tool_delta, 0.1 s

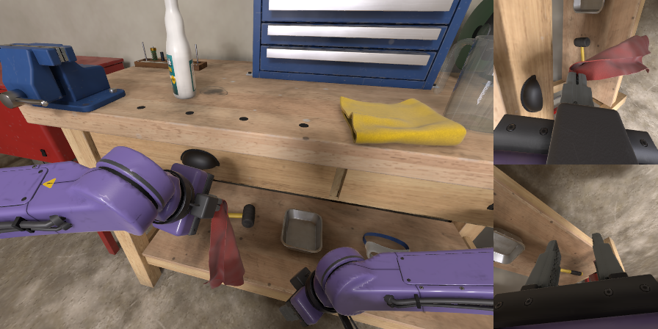R 105 536 236, -23 94 25, -76 -1 -65, 45. L -66 307 313, 28 71 64, -29 70 -65, 2. Base. Head 10 35. Camera 1070, 0 57 82, 100 0 0

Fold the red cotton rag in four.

R491500475 L500481481500500500498 B500500500
